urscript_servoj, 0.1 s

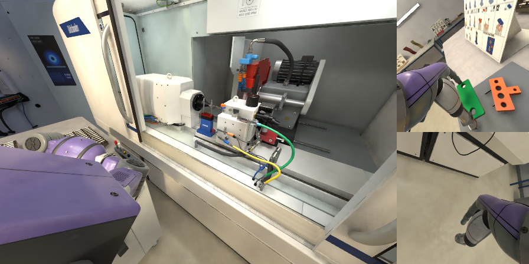R joints -26 11 12 86 -5 -51 33, 60 -372 640, -48 4 -88, 68 -62 -39, 13, tips 14 27 125, 15 67 125, 6 43 74, -10 40 66. L joints 49 33 96 91 -81 -89 54, -54 660 1017, -3 0 -100, 100 -3 -3, 61, tips 15 6 125, 15 -93 126, 7 -45 63, -10 -42 56. Torso joints 538. Base. Head 37 31. Camera 76 54 1456, 68 52 -52, 60 -80 0
servoj([-0.4519, 0.1912, 0.2131, 1.5021, -0.0929, -0.8980, 0.5793]) # right
rq_move(220) # right
set_thumb([0.014, 0.027, 0.125]) # right
set_index([0.015, 0.067, 0.125]) # right
set_middle([0.006, 0.043, 0.074]) # right
set_ring([-0.010, 0.040, 0.066]) # right
servoj([0.8615, 0.5794, 1.6672, 1.5852, -1.4191, -1.5557, 0.9442]) # left
rq_move(94) # left
set_thumb([0.015, 0.006, 0.125]) # left
set_index([0.015, -0.093, 0.126]) # left
set_middle([0.007, -0.045, 0.063]) # left
set_ring([-0.010, -0.042, 0.056]) # left
set_torso([0.538])
set_base([0.000, 0.000, 0.0000])
set_head([0.6493, 0.5488])

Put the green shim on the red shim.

servoj([-0.4514, 0.1916, 0.2130, 1.5010, -0.0920, -0.8979, 0.5789]) # right
rq_move(221) # right
set_thumb([0.015, 0.028, 0.124]) # right
set_index([0.015, 0.066, 0.125]) # right
servoj([0.9304, 0.5672, 1.5256, 1.6281, -1.4401, -1.6096, 0.8483]) # left
rq_move(135) # left
set_thumb([0.015, -0.012, 0.127]) # left
set_index([0.016, -0.075, 0.127]) # left
set_base([0.000, 0.000, -0.0002])
